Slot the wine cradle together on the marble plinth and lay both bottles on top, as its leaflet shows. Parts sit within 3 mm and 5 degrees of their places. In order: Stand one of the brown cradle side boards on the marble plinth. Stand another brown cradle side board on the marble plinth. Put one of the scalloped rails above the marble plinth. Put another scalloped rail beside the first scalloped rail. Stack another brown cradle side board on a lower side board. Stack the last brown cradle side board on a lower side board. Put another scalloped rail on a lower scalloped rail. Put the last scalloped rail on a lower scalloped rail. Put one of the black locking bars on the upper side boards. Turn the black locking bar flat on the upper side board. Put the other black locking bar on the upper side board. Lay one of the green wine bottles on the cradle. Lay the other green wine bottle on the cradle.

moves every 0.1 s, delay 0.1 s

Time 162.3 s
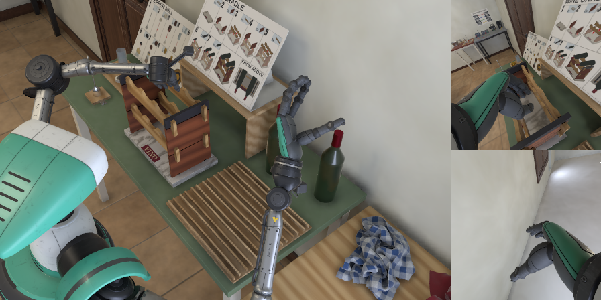C545 R547651438575440528446470579096t515488623i521606624m504606625r487607622l472604602e502739342 L456722546530592527549509413020t515471624i521435626m504436625r487435622l473433610e370691518

R508528508519480551500e500499499
R507529507521483550500e500498499
R505531506521485549500e500497499
R503532505521488548500e500498498
R501533503521491547500e500498498
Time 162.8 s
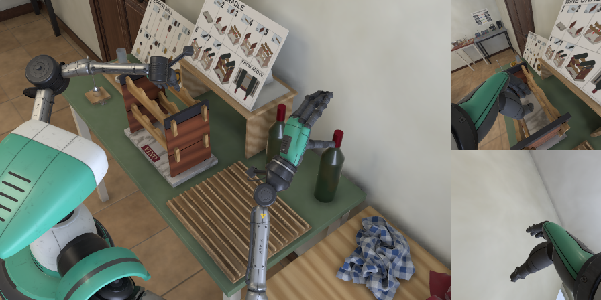C545 R552669442587505549483410540096t515488623i521606624m504606625r487607622l472604602e502739341 L456722546530592527549509413020t515471624i521435626m504436625r487435622l473433610e370691518

R500533502521495545500e500497499
R498533500520498543500e500497499
R496532498518500541500e500497499
R495532498517502538500e500497499
R494530497516505535500e500497499
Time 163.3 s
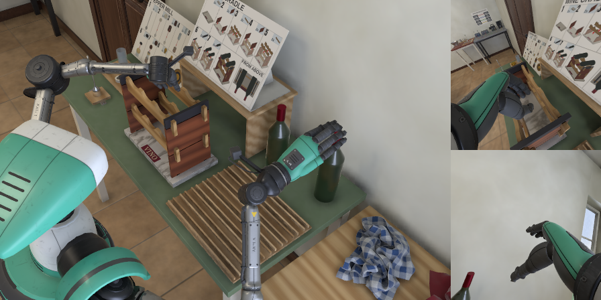C545 R551688444559545567556417506096t515488623i521606624m504606625r487607622l472604602e501738340 L456722546530592527549509413020t515471624i521435626m504436625r487435622l473433610e370691518

R493529495514507532500e500498499
R493527494512507529500e500498499
R492525494510508526500e501498500
R492522493509508523500e500498499
R493520493507508520500e500499500
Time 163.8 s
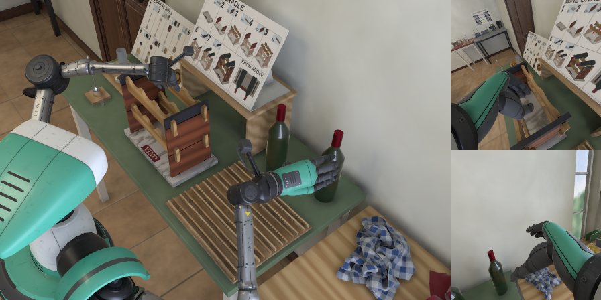C545 R546704442539554574590462481096t515488623i521606624m504606625r487607622l472604602e501737340 L456722546530592527549509413020t515471624i521435626m504436625r487435622l473433610e370691518

R493517493506508517500e500498500
R493516493505508515500e501499501
R495512494503507512500e501499501
R496510495502505509500e500499501
R497506497502504507500e500499500
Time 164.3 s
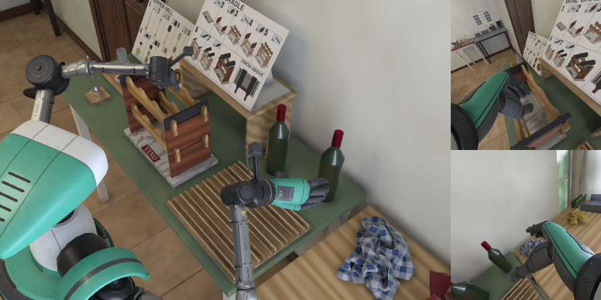C545 R543713438533557576593493465096t515488623i521606624m504606625r487607622l472604602e501736339 L456722546530592527549509413020t515471624i521435626m504436625r487435622l473433610e370691518

R498505497501503504500
R499502499500501502500
hold
hold
hold
